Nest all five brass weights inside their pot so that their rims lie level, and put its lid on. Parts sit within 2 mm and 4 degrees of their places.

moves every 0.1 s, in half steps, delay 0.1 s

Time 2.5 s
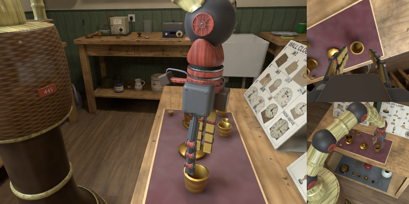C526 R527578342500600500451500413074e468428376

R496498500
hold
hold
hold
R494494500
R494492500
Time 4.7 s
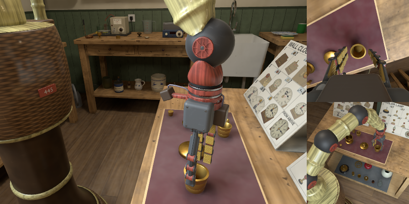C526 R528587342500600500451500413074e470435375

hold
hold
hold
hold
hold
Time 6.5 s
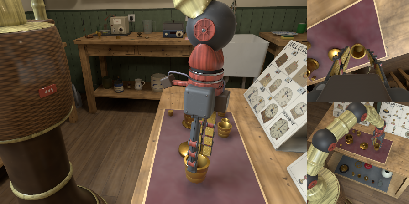C526 R528579345500600500451500413058e468427378

R513448597
R516466605
R516482609
R516488609
R512492609
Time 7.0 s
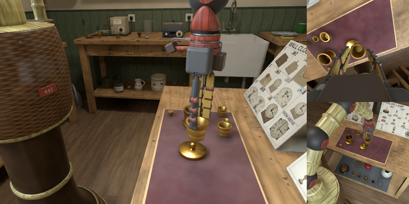C526 R532567369500600499451499413058e469416393

R514492609
R512494609
R512496609
R513498599
R511500587
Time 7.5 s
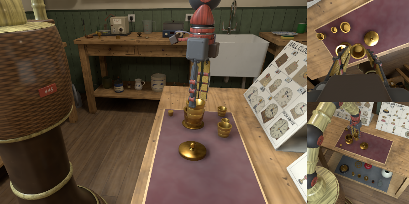C526 R536567398500600499451499413058e472415410

R507500564
R504500542
R501498522
R499498512
R500496508
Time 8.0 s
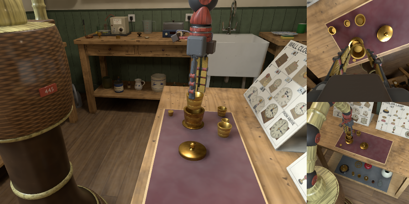C526 R539569413500600500451500413058e474416418

R500496504
R498496502
hold
hold
hold
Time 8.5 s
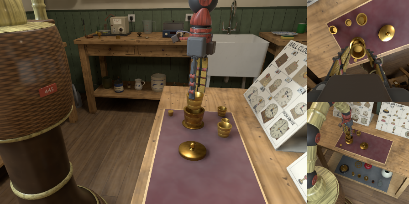C526 R539570414500600500451500413058e474417419

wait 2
R500500500
R502508502
R500522502
R498532500
R496538498
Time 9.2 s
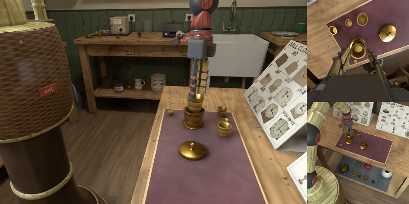C526 R540572415500600500451500413058e475419419

R498534498
R496528500
R496520500
R498508500
R498504500500498500510
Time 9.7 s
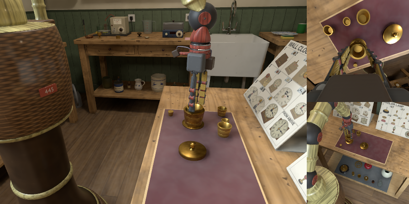C526 R540582414500600500451500413058e478426419

R498500500500500500509
hold
R498494500500500498500
hold
hold
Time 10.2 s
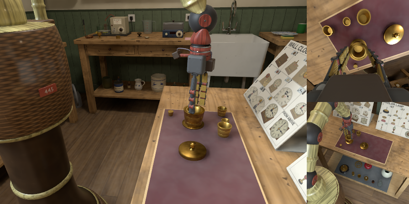C526 R540583415500600500451500413068e479427419

hold
hold
R502488494500500500495
R511480487
R534476468
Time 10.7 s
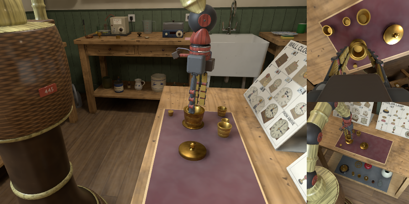C526 R541582414500600500451500413062e479427419

R553480451
R569488438
R572498434
R563506443
R548510457
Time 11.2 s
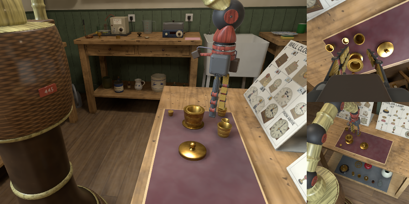C526 R556580400499600500451500413062e482433412

R525512475
R509510488
R500504496
hold
R498496500
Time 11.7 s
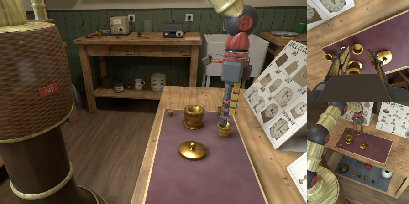C526 R561583395500600500451500413062e485441408

hold
hold
R498504500
R498512500
R498520502
R498524502
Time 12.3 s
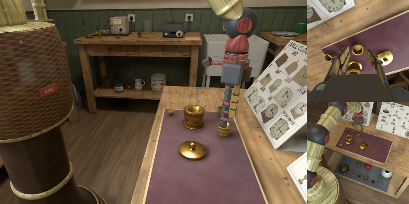C526 R562586396500600500451500413062e485443408

R496520500
R496510498
R498500498
R496498500
R496496500500500500478
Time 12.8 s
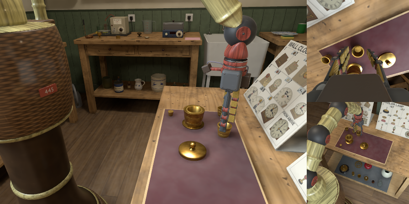C526 R562590396500600500451500413062e486446408

hold
hold
R498496500
hold
hold
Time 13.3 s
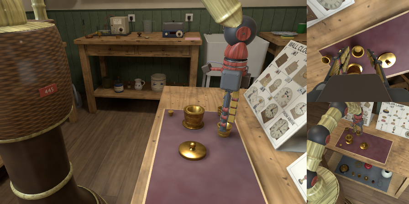C526 R562590396500600500451500413057e486446409

hold
hold
hold
R498496500500500500492
hold
hold
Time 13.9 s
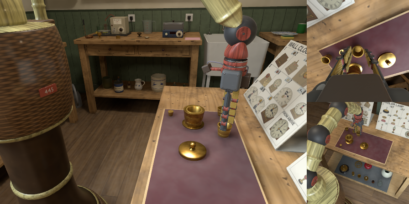C526 R562590396500600500451500413045e486446409

hold
hold
hold
R496484500
R496468500
R492440504
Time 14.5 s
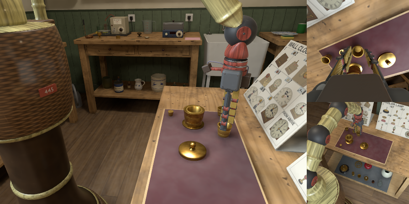C526 R561589396499600500451500413045e486446409

R481416511
R462410528
R441422545
R425452558
R421478562
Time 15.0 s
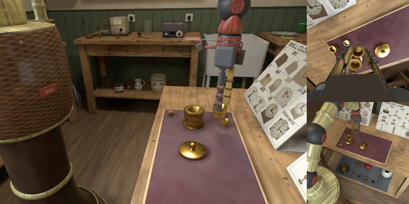C526 R555572401501600500451500413045e480428412

R427500556502500502500
R444504543
R465506526
R479504513
R490502505
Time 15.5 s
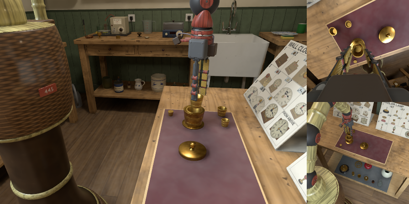C526 R540571414500600500451500413045e475419419

R494498502
R496496500
hold
hold
R498500498
R498506498
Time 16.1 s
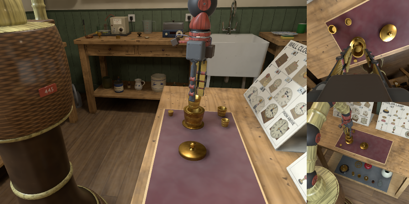C526 R539572415500600500451500413045e475419419

R498518498
R498526500
R498532500
R498528500
R496522500
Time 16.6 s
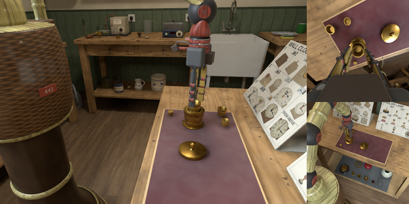C526 R540578415500600500451500413045e477424419

R496512500
R498506498
R498504498500500498510
hold
R496496500
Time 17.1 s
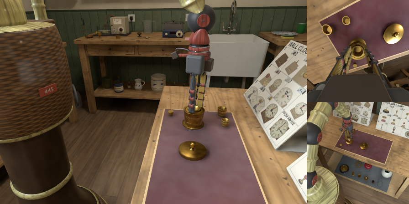C526 R539583414500600500451500413045e478427419

hold
hold
hold
hold
hold
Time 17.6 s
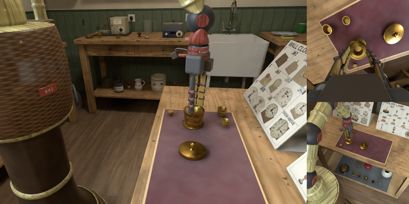C526 R539583414500600500451501413055e478427419

R504488502500500500497
R512480507
R535478518
R555482529
R576488540
R588492545
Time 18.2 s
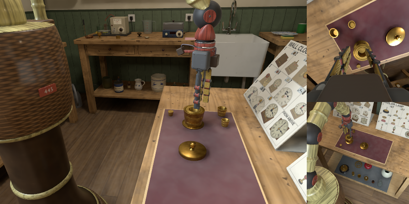C526 R546580418500600500451500413052e480428421

R586500545
R578506540
R560514531
R541520520
R519518511
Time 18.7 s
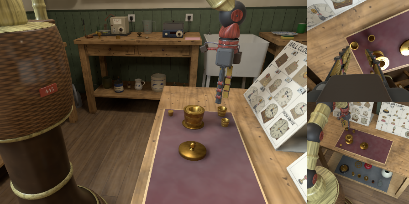C526 R567582428499600500451500413052e487443427

R506510504500502498500
R500502500
hold
hold
hold
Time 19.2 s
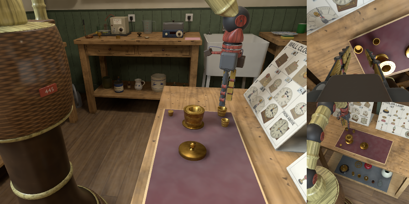C526 R571585429500600500450500413052e488448428

R496506500
R494514500
R492524500
R496524498
R496520498
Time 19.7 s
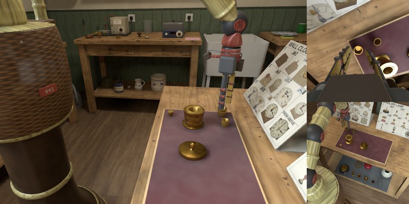C526 R570589430500600500450500413052e489450428

R496512498
hold
R496498500500498500500
hold
R496496500500500500478
